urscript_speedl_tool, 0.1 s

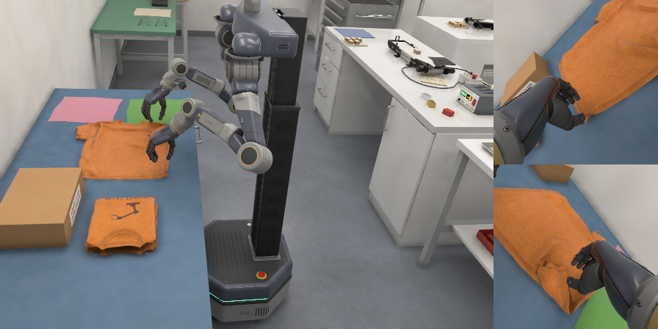R -324 837 1712, -1 100 0, -88 0 -48, 25, tips 15 27 124, 21 67 125, 4 68 125, -12 68 122, -28 70 110. L -250 852 1425, 0 100 0, 100 0 2, 30, tips 15 -24 124, 21 -69 125, 4 -69 125, -12 -69 122, -28 -72 109. Base. Camera 1727, 4 52 85, 100 -7 0

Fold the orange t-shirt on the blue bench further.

speedl(in_tool([0.015, -0.010, 0.066, 0.05, 0.00, -0.51]), a=5) # right
rq_move(187) # right
set_thumb([0.000, 0.000, 0.000]) # right
set_index([0.000, 0.000, 0.000]) # right
set_middle([0.000, 0.000, 0.000]) # right
set_ring([0.000, 0.000, 0.000]) # right
set_little([0.000, 0.000, 0.000]) # right
speedl(in_tool([-0.002, -0.002, 0.054, -0.02, 0.03, -0.15]), a=5) # left
rq_move(177) # left
set_thumb([0.000, 0.000, 0.000]) # left
set_index([0.000, 0.000, 0.000]) # left
set_middle([0.000, 0.000, 0.000]) # left
set_ring([0.000, 0.000, 0.000]) # left
set_little([0.000, 0.000, 0.000]) # left
set_base([0.000, 0.000, 0.00])
